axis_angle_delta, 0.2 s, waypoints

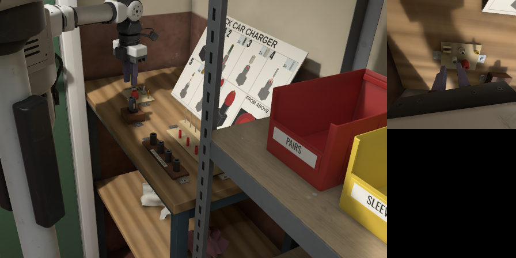R 845 211 904, -2 -1 -100, -26 -97 1, 24. Base. Camera -182 -533 1447, 78 39 -49, 47 -88 5

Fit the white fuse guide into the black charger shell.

position: 0.3 -0.8 0.0; rotation: 0.05 0.03 1.00 8.5
base: 0.0 0.0 0.0
